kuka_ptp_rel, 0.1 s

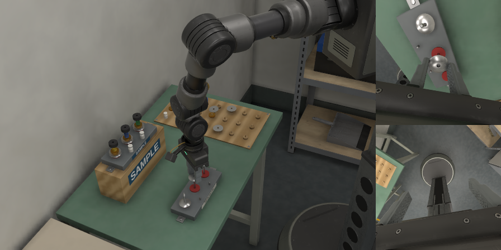R joints 132 15 -83 134 -70 40 -141, 306 -81 478, 0 0 -100, 0 -100 0, 110. L joints 50 109 -122 106 -19 -3 -4, 56 655 80, 0 0 -100, 100 10 0, 36. Torso joints 896. Base. Camera -889 999 1125, 72 -26 -64, -37 -93 -5

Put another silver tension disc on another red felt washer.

R: PTP_REL {A1 -0.02, A2 0.04, A3 -0.02, A4 -0.01, A5 -0.02, A6 -0.01, A7 -0.06}
L: PTP_REL {A1 0.20, A2 -1.57, A3 -1.84, A4 -1.09, A5 1.77, A6 -0.11, A7 0.47}
L: GRIP(30.8)
